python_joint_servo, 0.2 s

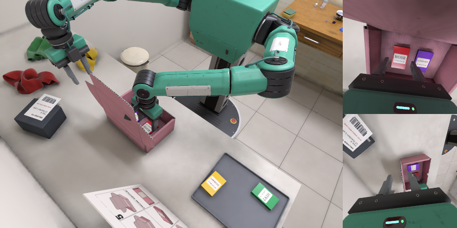R joints 108 20 -98 49 -64 97 -57, 755 -168 223, -7 21 -97, -100 4 8, 44. L joints 104 15 -110 77 -73 77 -125, 665 38 50, 0 0 -100, -5 -100 0, 62. Torso joints 529. Base. Camera 1008 375 737, -51 -34 -79, -63 78 6
right.servo_j([1.881, 0.355, -1.705, 0.857, -1.111, 1.695, -0.986])
right.gripper.move(0.044)
left.servo_j([1.814, 0.261, -1.923, 1.349, -1.274, 1.351, -2.180])
left.gripper.move(0.062)
torso.move(0.529)
base.move(0.000, 0.000, 0.000)

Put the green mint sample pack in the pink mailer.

right.servo_j([1.881, 0.354, -1.705, 0.856, -1.111, 1.696, -0.986])
left.servo_j([1.884, 0.283, -1.890, 1.349, -1.225, 1.425, -2.193])
